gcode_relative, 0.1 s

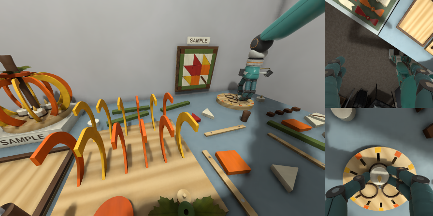R 241 -728 22, -1 0 -100, -54 84 1, 30, tips 0 -24 145, 12 22 147, -12 23 146. L 299 371 316, 0 0 -100, 0 -100 0, 126, tips 0 75 145, 12 -74 147, -12 -74 147. Base. Head -46 29. Camera 171 -65 235, 61 -63 -48, -72 -70 0

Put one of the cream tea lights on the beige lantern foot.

T1 G91 G1 X-0.3 Y0.3 Z0.5 A0.0 B0.0 C0.0 S28.8
T1 M100 (thumb) 0.0 -3.6 0.5
T1 M100 (index) 0.0 3.5 0.5
T1 M100 (middle) 0.0 2.6 0.1
